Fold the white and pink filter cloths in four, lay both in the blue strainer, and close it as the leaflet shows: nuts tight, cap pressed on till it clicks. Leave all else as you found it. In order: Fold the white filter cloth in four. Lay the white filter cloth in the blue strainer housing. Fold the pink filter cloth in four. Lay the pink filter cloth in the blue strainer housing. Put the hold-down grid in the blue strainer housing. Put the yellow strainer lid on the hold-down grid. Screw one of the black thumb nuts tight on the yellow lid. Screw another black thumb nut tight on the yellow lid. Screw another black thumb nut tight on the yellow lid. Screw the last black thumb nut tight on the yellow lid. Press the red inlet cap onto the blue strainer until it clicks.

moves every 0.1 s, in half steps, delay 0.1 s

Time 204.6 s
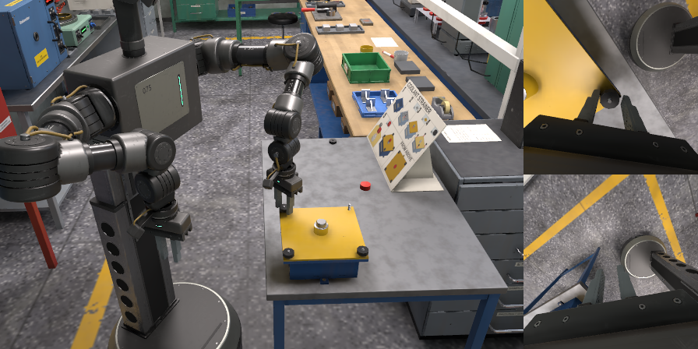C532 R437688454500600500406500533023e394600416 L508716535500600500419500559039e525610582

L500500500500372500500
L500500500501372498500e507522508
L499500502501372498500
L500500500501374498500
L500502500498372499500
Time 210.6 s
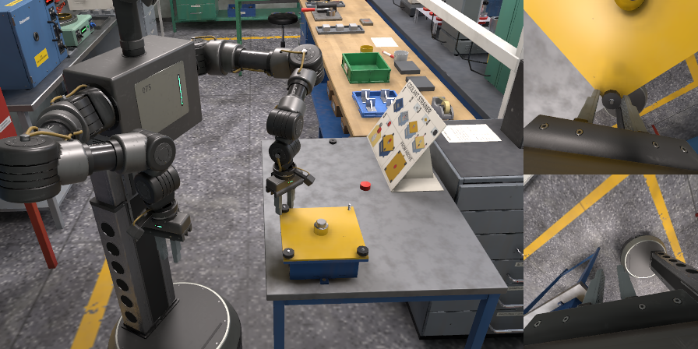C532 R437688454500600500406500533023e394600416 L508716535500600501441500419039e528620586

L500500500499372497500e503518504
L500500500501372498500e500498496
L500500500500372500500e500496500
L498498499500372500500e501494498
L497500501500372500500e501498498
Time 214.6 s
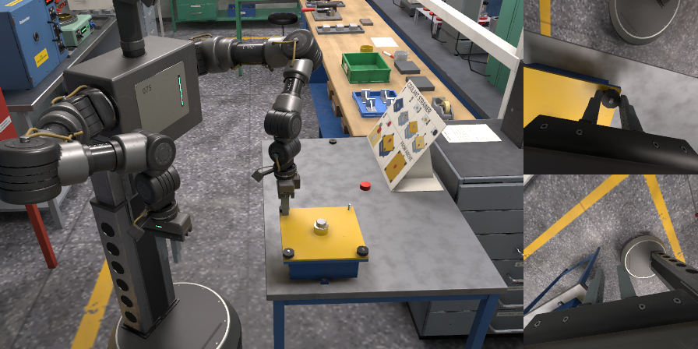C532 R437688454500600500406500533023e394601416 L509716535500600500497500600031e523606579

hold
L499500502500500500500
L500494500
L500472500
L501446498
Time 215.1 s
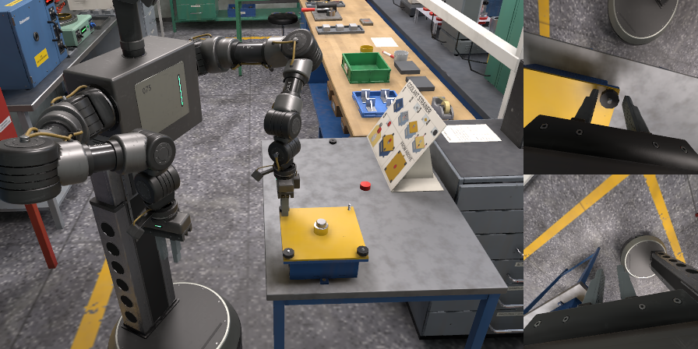C532 R437688454500600500406500533023e394601416 L509714535500600500498500600044e523604579

L500436500
L497444501
L497466501
hold
L502500501
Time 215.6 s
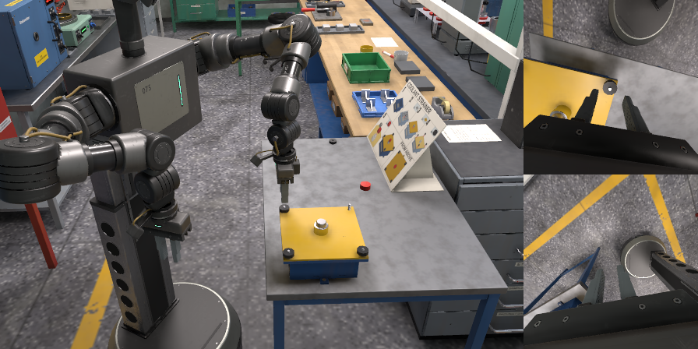C532 R437688454500600500406500533023e394601416 L508703535500600500497500600044e522596582

hold
L500500500
hold
hold
L501500498
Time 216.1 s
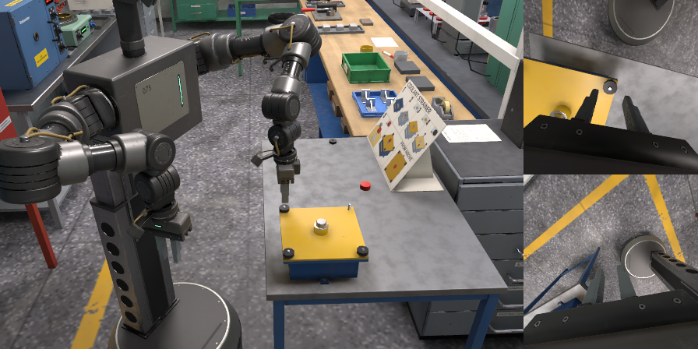C532 R437688454500600500406500533023e394601416 L508703535500600500497500600044e522596582

L501500498
hold
hold
L509498525500480500500
L519500552500458500500
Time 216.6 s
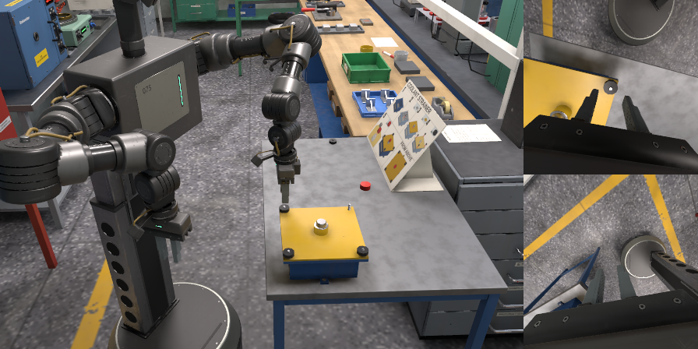C532 R437688453500600500406500533023e394601416 L509703536500600501493499600044e523596583

L534506586500432500500
L542516609500412500500e538514604
L547528620500400500500e543540627
L548538623500396500500e538556636
L549538626500394500500e528562646
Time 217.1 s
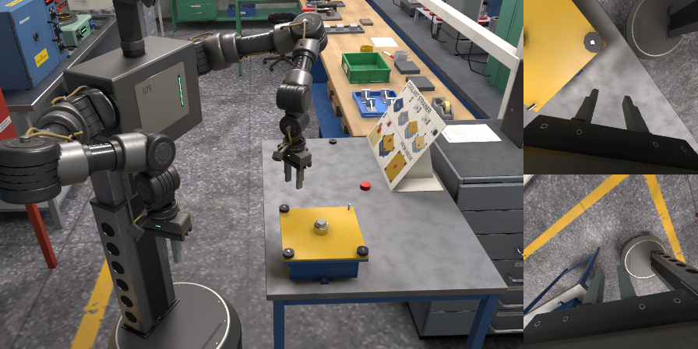C532 R437688454500600500406500533023e394601416 L519708562499600500426500568044e533603611

L549532626500396500500e512554647
L548526630500396500500
L548526630500396500500
L548526630501394498500e474538637
L549526629503396499500e465544627
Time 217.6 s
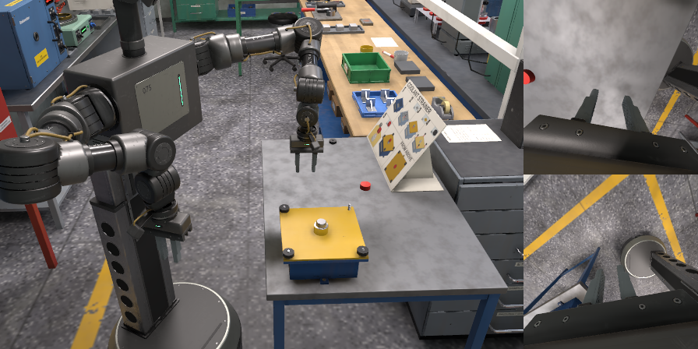C532 R437688454500600500406500533023e394601416 L532716595500600499402499482044e531615647

L551526630502396501500e457532621
L551526630500396500500
L550526627501396498500
L549524626501396498500
L549518629501396498500
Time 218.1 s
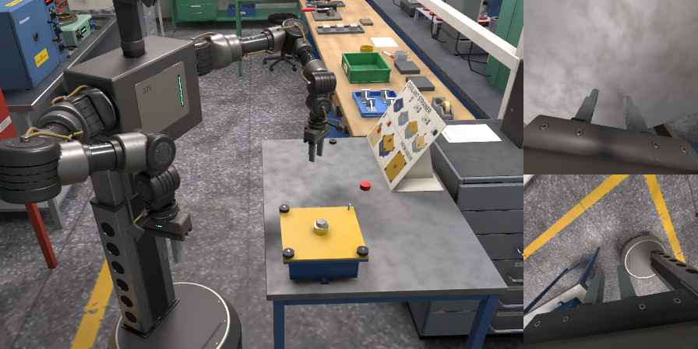C532 R437688454500600500406500533023e394601416 L545722628500600499455499411044e519622674

L550512631500396500500
L550506631502396501500e463502546
L551504630502396501500
L552504628503394499500
L550510627501396498503
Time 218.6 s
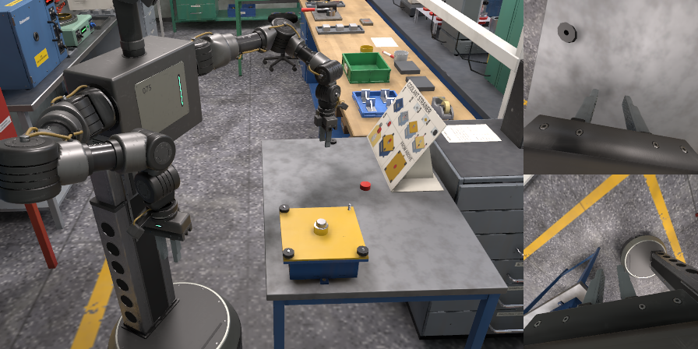C532 R437688454500600500406500533023e394601416 L557724661499600499545500410044e511624685

L546528618501400498500
L541546603501410498500
L529544578502430501500
L522530551502452501500
L512516523501476498500
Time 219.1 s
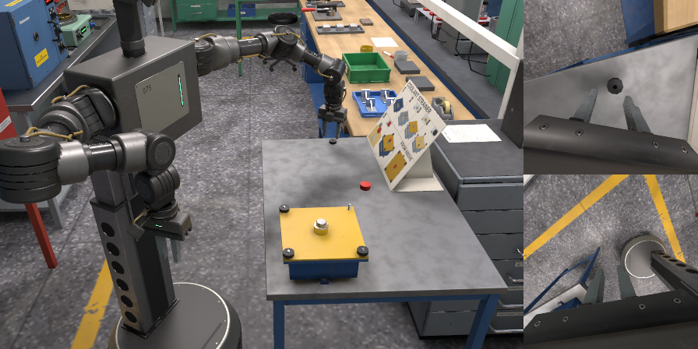C532 R437688454500600500406500533023e394601416 L566733684499600499592500461047e513631681

L505512507501492498500
L500506500
hold
hold
hold
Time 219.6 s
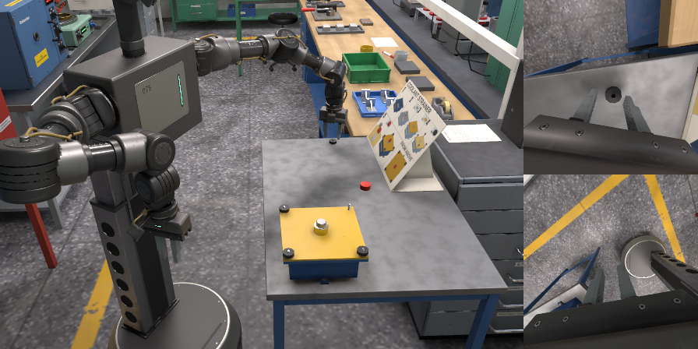C532 R437688454500600500406500533023e394601416 L567734685500600500593500464047e514632680

hold
L502504497500490500497
L506512494502482501500
L506516494502486501500
L505518496
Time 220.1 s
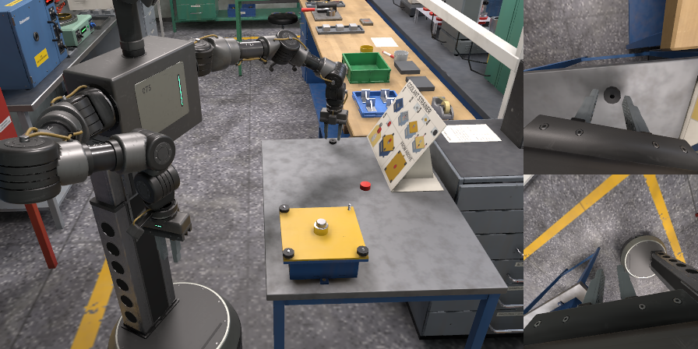C532 R437688454500600500406500533023e394601416 L568736684500600500596501472044e515634678

L500520500
L500520500
L499512502
hold
hold
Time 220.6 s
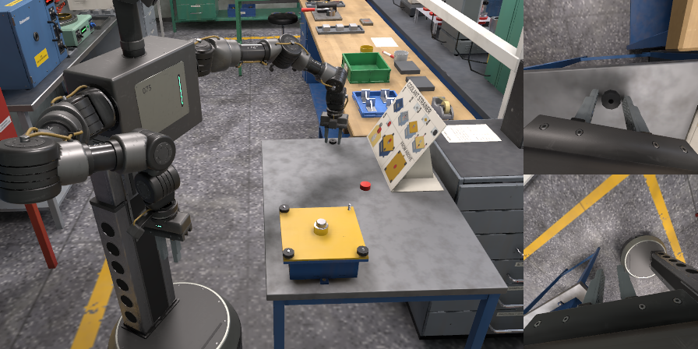C532 R437688454500600500406500533023e394601416 L568740685499600500596501472044e516636677

L500500500501500498476
hold
hold
hold
hold
hold
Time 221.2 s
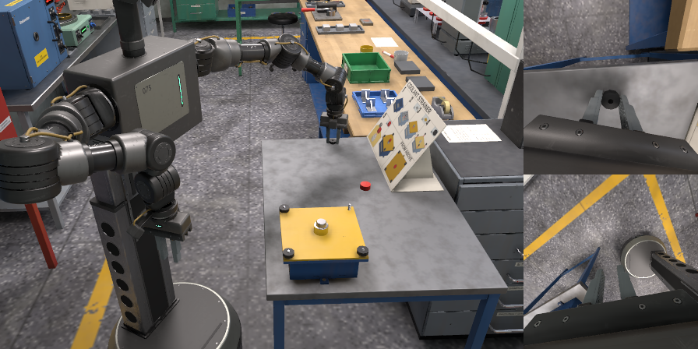C532 R437688454500600500406500533023e394601416 L568740685500600501596500472030e516636677

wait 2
L499484481500492500500
L498466458500484500500
L496444429500476500500e497462514
L495432410499470502500e499458506
L493436393499464502500
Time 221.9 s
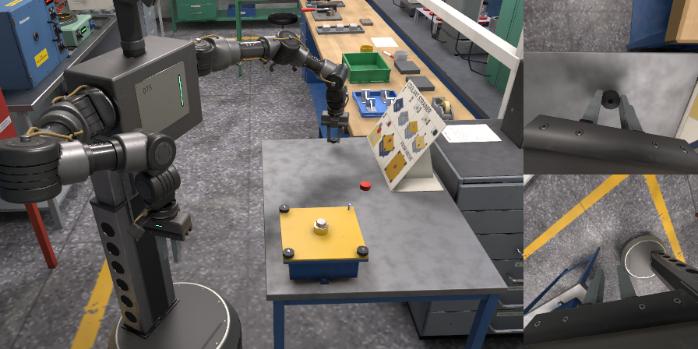C532 R437688454500600500406500533023e394601416 L567732675501600501599500484030e515630680

L494452380499462502500
L495476371500462500500
L495492366500462500500
L493500365499462502500
L493500365499462502500e542508429
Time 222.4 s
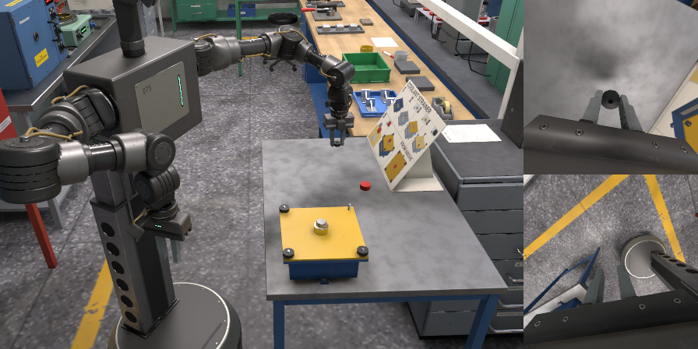C532 R437688454500600500406500533023e394601416 L566724643501600501598499517030e521629671

L493498365500460500500e540506424
L494496364500460500500e537504418
L493488365500462500500
L494476368500462500500
L492470367498462499500e531480405
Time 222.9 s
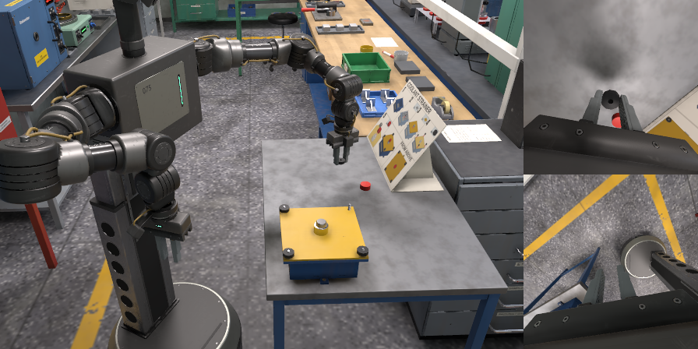C532 R437688454500600500406500533023e394601416 L565722609500600501587500549030e530630650

L492468367500460500500e527460391
L494468368500460500500e522456384
L494468368500462500500e514464382
L494468368500462500500e506472379
L495466371500462500500e499478380
